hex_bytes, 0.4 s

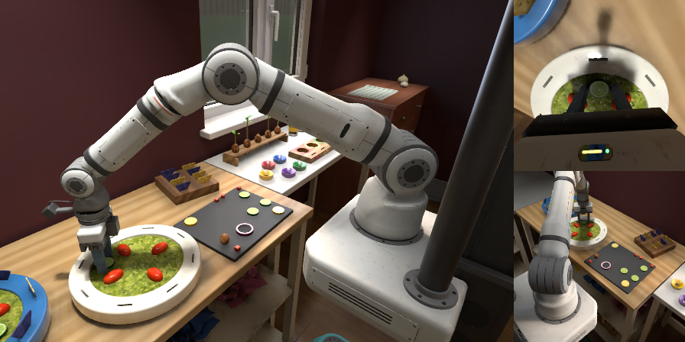R -346 552 597, 1 100 0, -18 0 98, 46. Base. Camera 1406, 1 45 89, 100 -3 0

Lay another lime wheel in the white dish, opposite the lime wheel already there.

6778D86D580080080095D800800800
